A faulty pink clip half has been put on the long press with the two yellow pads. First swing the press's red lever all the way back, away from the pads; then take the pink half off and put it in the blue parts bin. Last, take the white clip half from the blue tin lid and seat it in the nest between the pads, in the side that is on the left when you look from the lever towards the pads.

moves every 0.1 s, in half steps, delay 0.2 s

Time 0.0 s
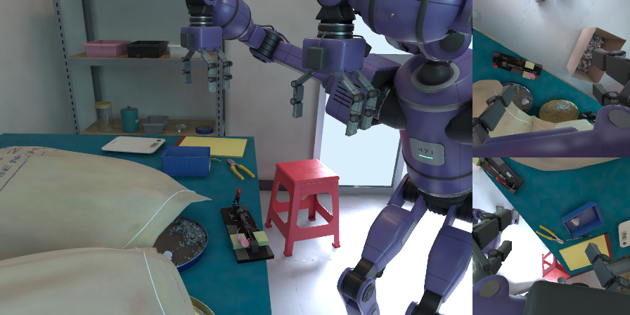C521 R477547513500600500430500572128e527523570 L546549425500600500570500428128e610503374

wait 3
R500502498
R500504498
R502506498500502500500
R502508496
R502508496e496510498
R501510494500502498500e494512497
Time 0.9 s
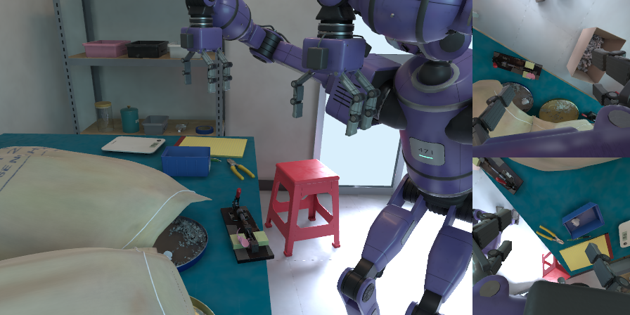C521 R477548513500600500431500572128e527523570 L546549425500600500570500428128e610503374

R501512494e496508498
R501512492498502500500e498510502
R503514492498504500500e496512500
R503516490
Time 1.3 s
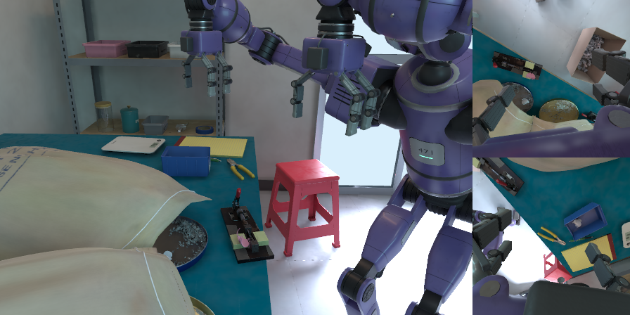C521 R477550512501600500432501573128e526525570 L546548425500600500570500428128e610503374

R501516488500502498500
R503516488500504498500e496510498
R505518487e494516499
R504520485498502500500e494512497
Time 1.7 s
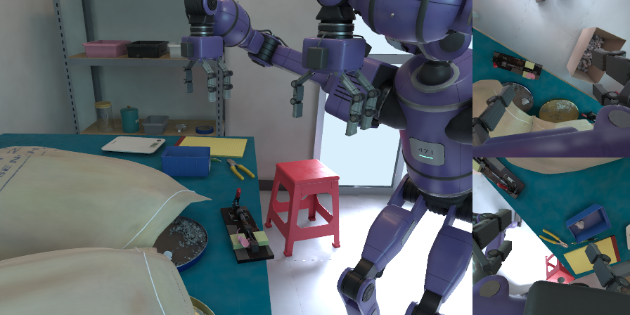C521 R478554509501600499434501575128e525527570 L546549425500600500570500428128e610503374

R504520483498504500500e494512497
R504520481500504498500e493510495
R506520479500504498500e491512493
R506522479e491514493
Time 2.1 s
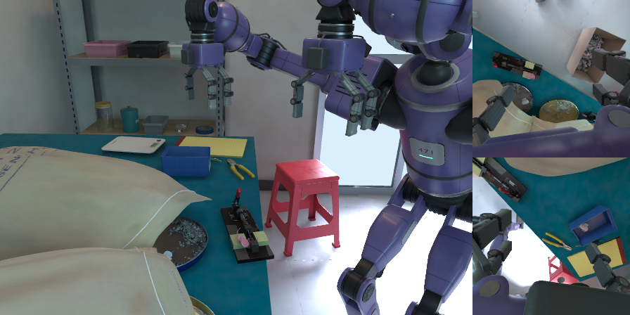C521 R479558506501600499436502577128e524530569 L546549425500600500570500428128e610503374

R505522477498504500500e493510495
R507522477e491512493
R509520475500504500500e491514493
R509522473500504498500e491510491
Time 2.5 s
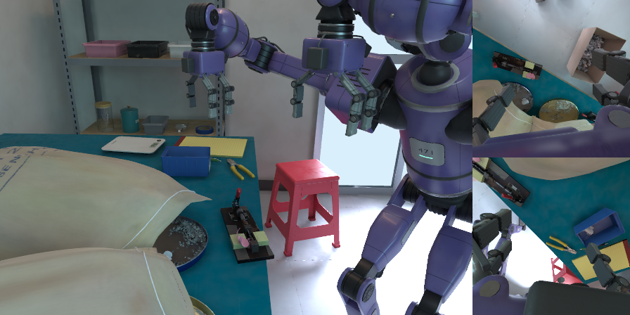C521 R480563501502600498438503579128e522532568 L546549425500600500570500428128e610503374

R509522473500504498500e491510491
R509520473498504500500e491510491
R509520473498504500500e491510491
R511520473e488508485
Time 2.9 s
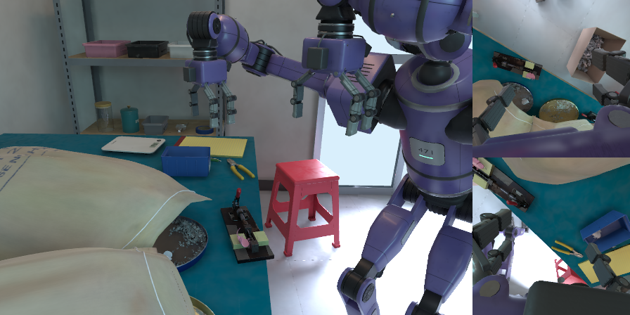C521 R482568495503600498441503580128e520534565 L546549425500600500570500428128e610503374

R511518471500504500500e488510487
R513518470e491506489
R513516472500504500500e490504487
R513516472500504500500e490504487
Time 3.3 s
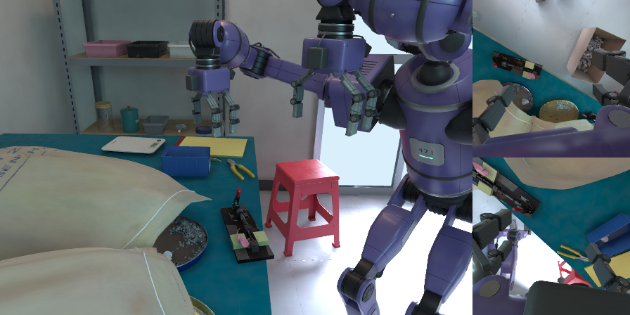C521 R484572489502600498443503582128e517536563 L546549425500600500570500428128e610503374

R513514470500504500500e491504489
R513514474500504500500e490502487
R515514474500506500500e490504487
R515512474500506500500e490504487
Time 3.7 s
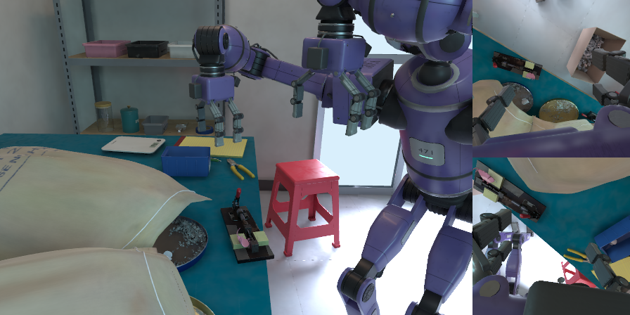C521 R487576483502600499446502584128e515536559 L546548425500600500570500428128e610503374

R513510476500504502500e493500489
R514510478500504502500e493500489
R516510478500506500500e492496487
R516508478500506500500e495492491
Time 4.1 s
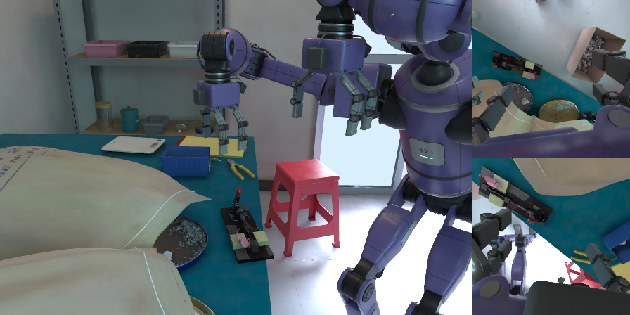C521 R490579477501600500449501586128e513536556 L546549425500600500570500428128e610503374

R514508480500506502500e497490492
R514508482500506502500e497490492
R516506484500506500500e497490492
R515506486500506500500e500486496
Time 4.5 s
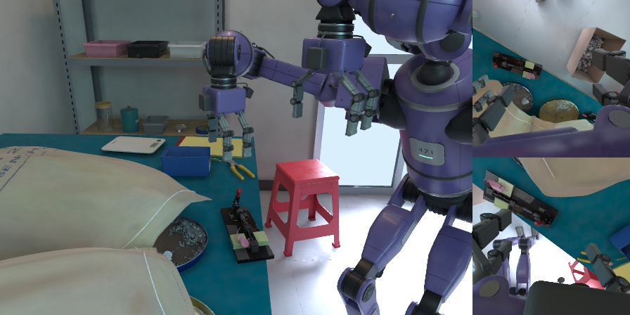C521 R494581472500600500454500589128e512534553 L546549425500600500570500428128e610503374

R515506488500506500500e500488496
R515504488500506500500e500490496
R515504490500506500500e500490496
R515504492500506500500e500492498
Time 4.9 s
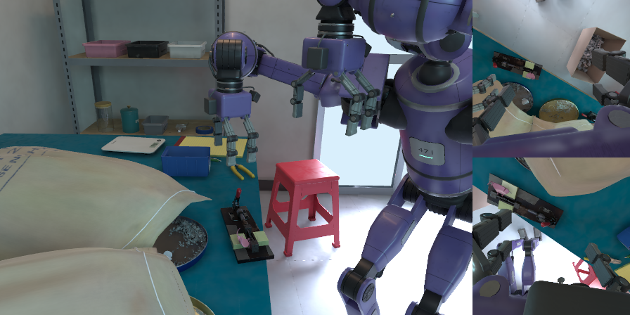C521 R497582470499600501458499591128e511532552 L546549425500600500570500428128e610503374

R515504492500506500500e500492498
R515504492500506500500e502488498
R513504494500506500500e502488500
R514504496498506500500e504490504
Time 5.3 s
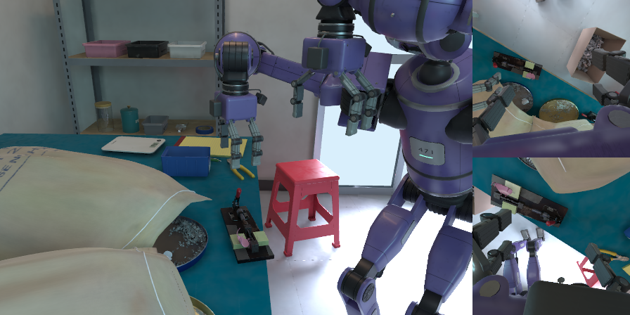C521 R501583468499600501462499593128e511530550 L546549425500600500570500428128e610503374

R514504498500506500500e502492500
R514502498500506500500e502492498
R512502497500506500500e502492500
R512502499500506500500e502494500
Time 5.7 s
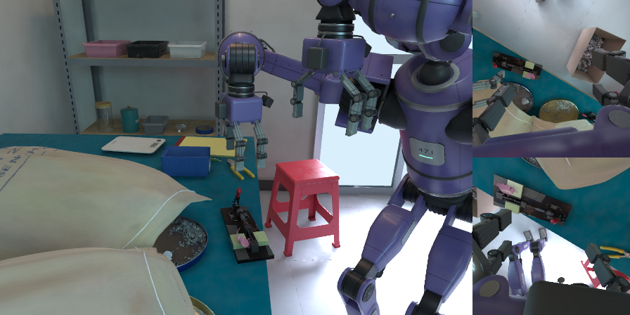C521 R504584467499600501467499594128e511528550 L546549425500600500570500428128e610503374

R512502499500506500500e502494502
R512504499e502492500
R512504499500504498500
R510502501500504498500
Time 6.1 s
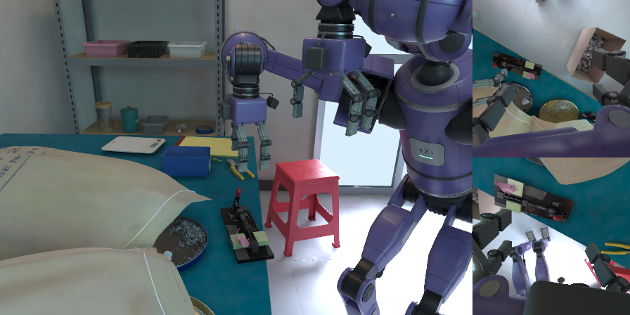C521 R507585466499600501471499596128e512527550 L546549425500600500570500428128e610503374

R508502501500504500500
R508502499498504500500
R510502499500504500500
R508502501500504500500e504492502
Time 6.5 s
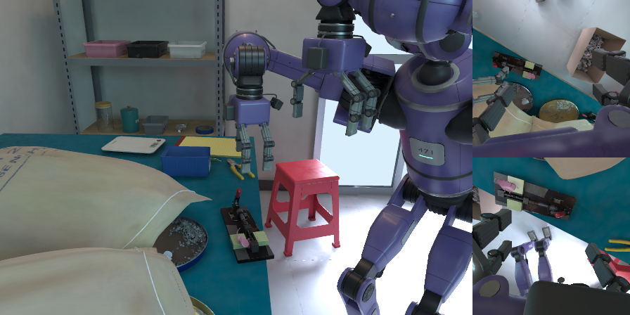C521 R509585466499600501474499597128e512526550 L546549425500600500570500428128e610503374

R506502499
R506500499500502498500
R506502501
hold
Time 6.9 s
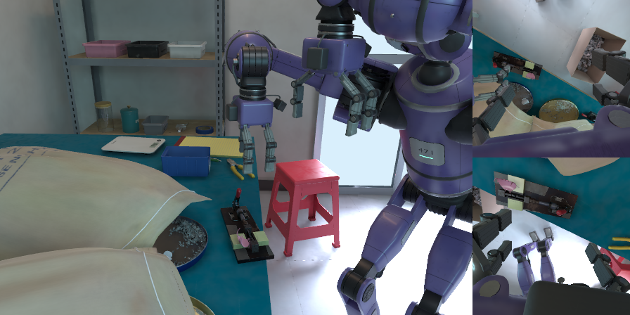C521 R511586466499600500476500597128e513525551 L546549425500600500570500428128e610503374

R502500502
R502500500500502500500
hold
R500500500
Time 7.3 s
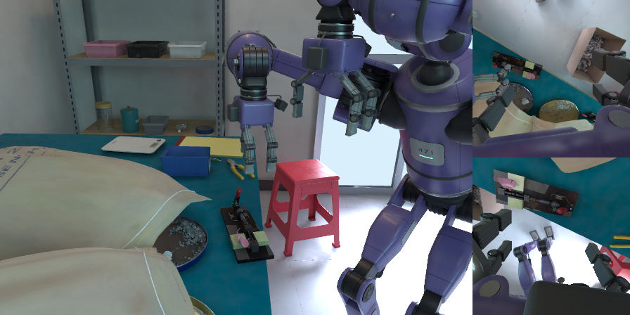C521 R511586466500600500477500597128e513525551 L546549425500600500570500428128e610503374

hold
hold
R498518502500500500460 L502506496500492500460
R498536502498500500460 L501514490500484500460
R498542502498500500460 L500520486500476500460
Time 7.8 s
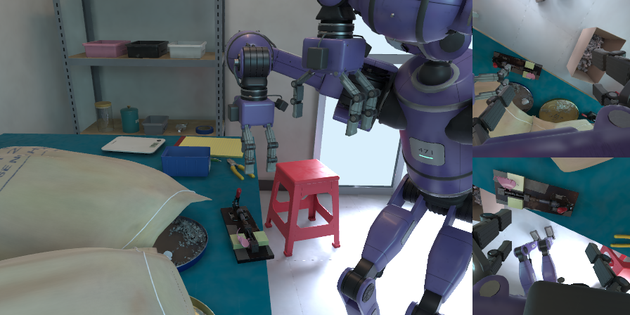C521 R512586466500600500478500598128e512525551 L546549425500600500570500428128e610503374

R496544502 L502524484500470500460
R498548504500500500460 L504528479500466500460
R499548506500498500460 L503528477500464500460
R496536519500500500460 L504530479500464500460e515502490
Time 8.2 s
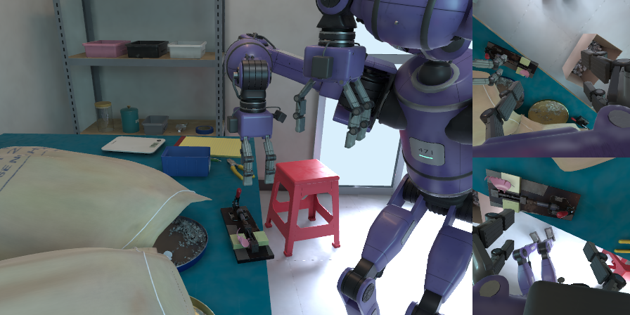C521 R511595467500600500478500598115e512526551 L546553423500600500581500442094e612505372

R492520533500500500460 L504530479500464500460
R491506543500500500460 L504526479500464500460
R489500546500500500460 L504528479500464500460
R489498546500500500478 L504530479500464500477
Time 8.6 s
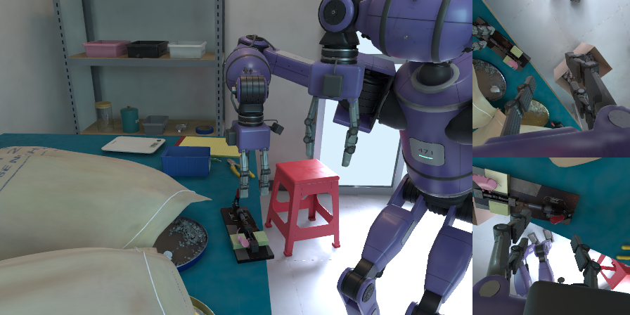C521 R510603471500600500478500597071e514528554 L547559418500600500594500467050e615506369

R490502550 L502528480500464500500
R489502548e529508539 L502528480500466500500
R489506546 L504528479500466500500
R489514542 L504528479500464500500
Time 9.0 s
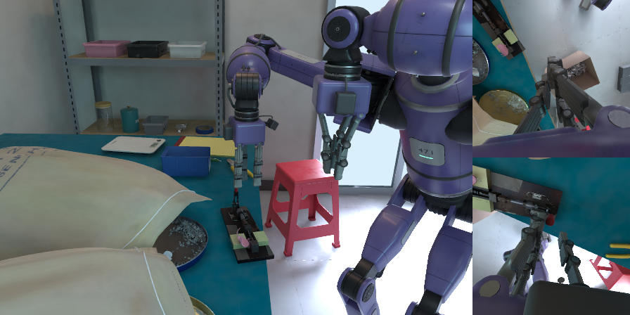C521 R508603481500600499477501597030e521527564 L547566413500600500600500494003e618508366

R491522541 L502528480500464500500e511502495
R492528535 L502528480500464500500
R494532531 L504528479500464500500
R495532523 L504526479500468500500
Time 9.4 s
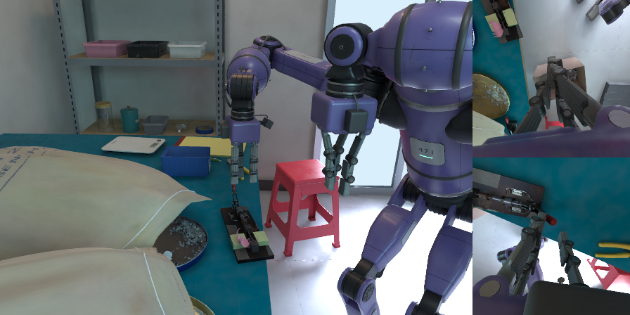C521 R505605491500600500478500597030e527529571 L548572408500600500598500522003e620509365

R496528515 L502522484500472500500
R499516508 L503518488500478500500
R498506504 L501512492500486500500
L500506496500494500500
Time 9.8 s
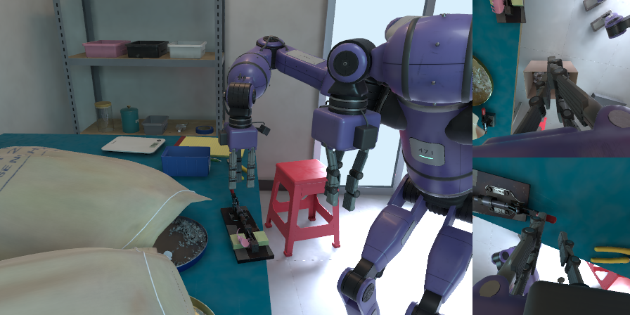C521 R504612496500600500478500597030e530529574 L549578404500600500589500546003e622511363

hold
hold
hold
R500486498 L495502505502492502500
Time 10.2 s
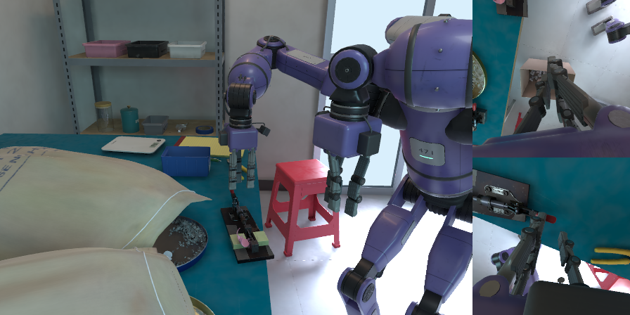C521 R504612496500600499477501597030e530529574 L549580403500600500586500551003e623512362

R501464490 L491504507506484501500
R503442473500500500500 L491508509510478503500
R503434457500500500484 L491512509513472505500e505504495
R500448434498500498500 L489512511515470504500e507504495
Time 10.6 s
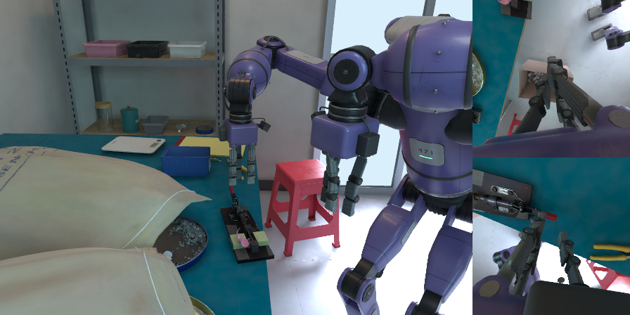C521 R504607495500600499478501597030e530529574 L548580404499600504581499558003e623512362

R494470414496500498500 L485512514517468504500
R491494406494500499500 L485514512517468504500
R491508402492500499500 L485512512517468504500
R493512402492500499500 L487512514515468504500
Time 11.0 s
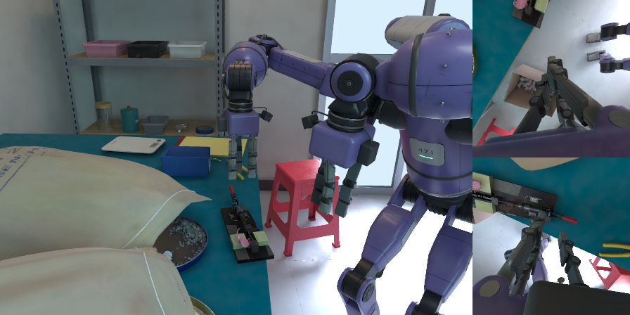C521 R504597479501600497478503597028e522528565 L545583407494599514565493576003e624514361

R493514404492500499500 L487512512515468504500
R491514404492500499500e462492420 L487514512517468504500
R491514402492500499500e466494419 L487514512517468504500
R491512402492500499500 L487512512515468504500
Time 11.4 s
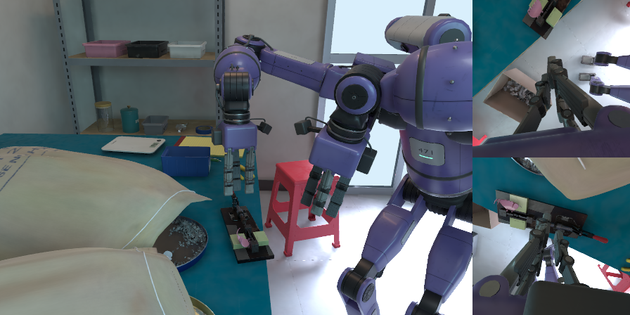C521 R502600457502600492478508597014e510527548 L542586410486596523545485588003e626517359

R491514406492500499500 L487512512515468504500e511504495
R490512413492500501500 L485512512517468504500e513502494
R493512424494500501500 L487510512517468504500
R496508446 L487512512515466504500
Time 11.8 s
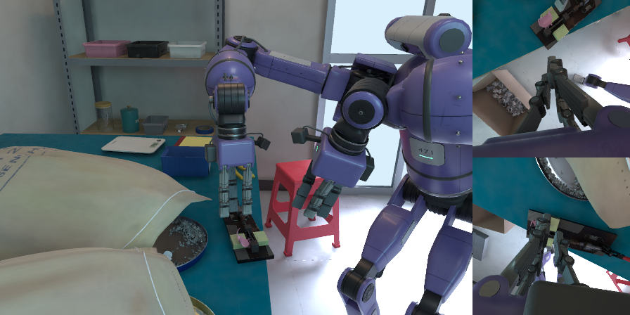C521 R500603436503599488478513597014e503527529 L539589412477593530522475594003e628519357

R496504466496500500500 L485512514515468504500
R496502484 L485512514517468504500
L487512512515468504500
L487512512515468504500
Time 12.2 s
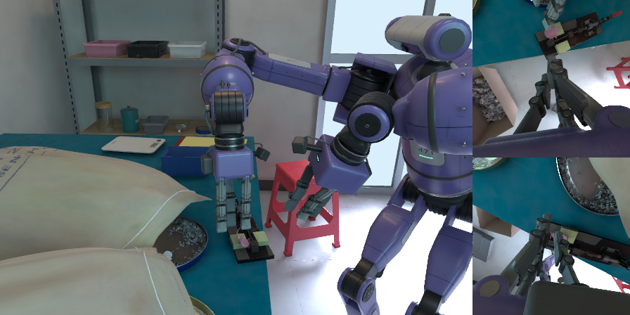C521 R499604425504599485478515596014e501528518 L536591415466588533499464593003e630520357

L485510512517468504500
L487512512517468504500
L487512512515468504500
L487512512515466504500e495490505
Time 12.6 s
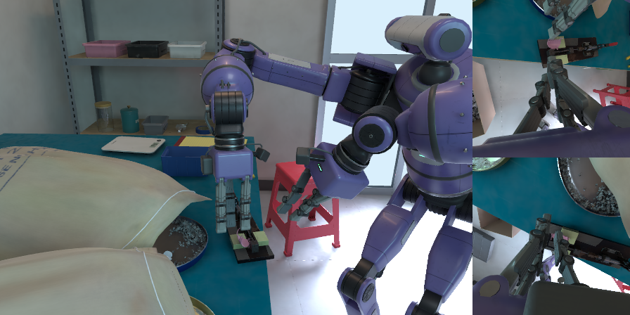C521 R499604425503599485478516596014e501528517 L533594418455583534478453585003e631521356

R500500500 L487512512515466504500e491494505
L487512512515468504500e488502503
L487512510517468504500
L487512510517466504500
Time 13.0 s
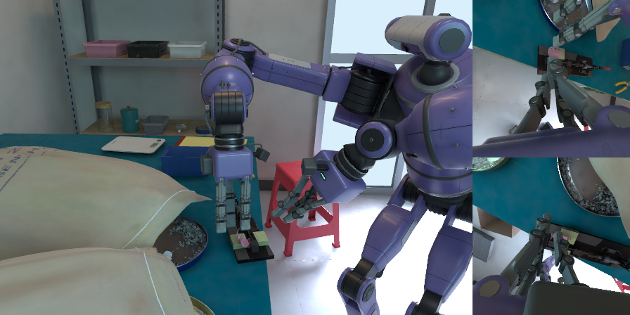C521 R499604425503599485478516596014e501528518 L530597420444577530459443571003e630519357

L485512510515466504500
L485512512515468504500
L485514510517468504500
L483520506517466504500e483554494
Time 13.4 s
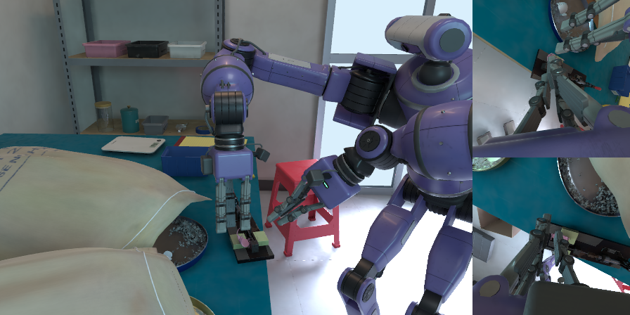C521 R499604425503599485478516596014e501528518 L527600423435572523446434552003e627526356

L480524500517466504500e480556498
L478530499515468504500e478570501
L477536495515468504500e484594500
L479532494515470504500e490598503
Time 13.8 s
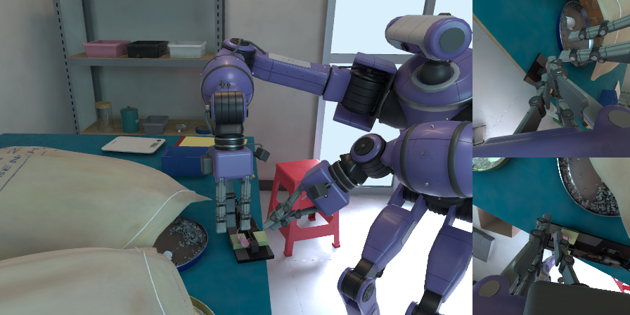C521 R499605425503599485478516596014e501528517 L522605424428568513437427526003e621543355

L483528494513474505500e495590507
L485520496508480503500e493568509
L490516497506486501500e493544509
Le498524504
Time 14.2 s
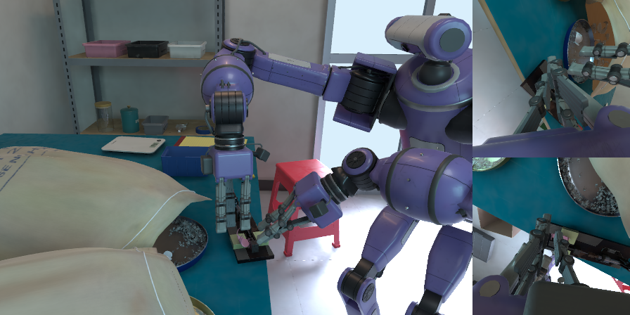C521 R499604425503599485478516596014e501528518 L518611422424565505435424507003e620558355

L500502500500498502500
hold
hold
R500512498 L500514502e502520504
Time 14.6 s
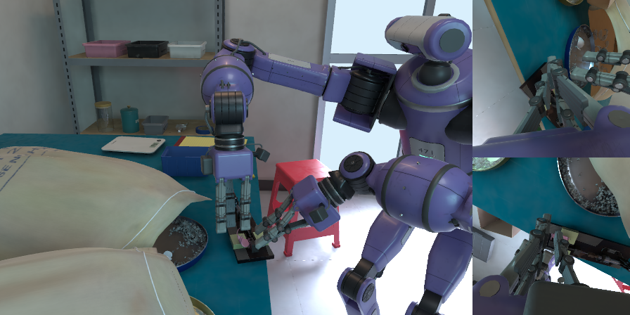C521 R499604425503599485478516596014e501528518 L517612422423564503436423502003e619565357

R500524498 L500528502e507544507
R500528500 L498532500e509550507
R500528500 L498528500e509542507
R500528500 L500522500e509534505
